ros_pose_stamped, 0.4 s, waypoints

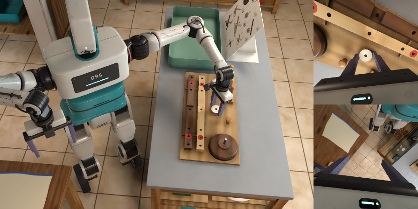R 364 -248 1164, 0 0 -100, 0 100 0, 128. L 326 541 881, 0 0 -100, -100 2 0, 58. Base. Camera 1088 -215 2225, -54 29 -79, 46 89 1
right_pose: {position: {x: 0.3635, y: -0.2484, z: 1.1643}, orientation: {x: 0.001, y: 1.000, z: 0.000, w: 0.001}}
right_gripper: {position: 0.1280}
left_pose: {position: {x: 0.3257, y: 0.5407, z: 0.8805}, orientation: {x: 0.698, y: -0.716, z: -0.001, w: 0.002}}
left_gripper: {position: 0.0580}
base: {forward: 0.0000, left: 0.0000, turn_left: 0.000}

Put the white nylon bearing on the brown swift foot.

right_pose: {position: {x: 0.3638, y: -0.2484, z: 1.1642}, orientation: {x: 0.001, y: 1.000, z: 0.000, w: 0.000}}
left_pose: {position: {x: 0.3258, y: 0.5398, z: 0.8803}, orientation: {x: 0.705, y: -0.709, z: 0.001, w: 0.001}}
left_gripper: {position: 0.0413}
base: {forward: -0.0002, left: 0.0000, turn_left: 0.000}
